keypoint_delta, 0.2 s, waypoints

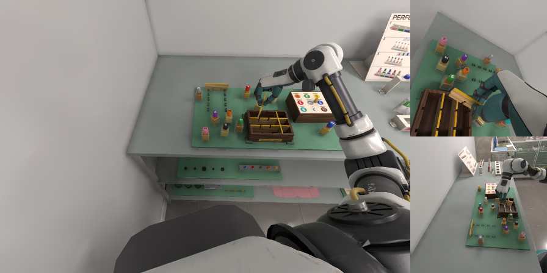R 221 448 472, -3 100 1, -91 -3 42, 0, tips 14 39 124, 24 54 126, 6 55 126, -10 42 57, -22 41 52. Base. Camera 579, 1 82 57, 100 -1 0

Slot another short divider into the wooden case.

R527505479499500503497499496t501508497i499496498m501497498r500500500l501499501 B500500500
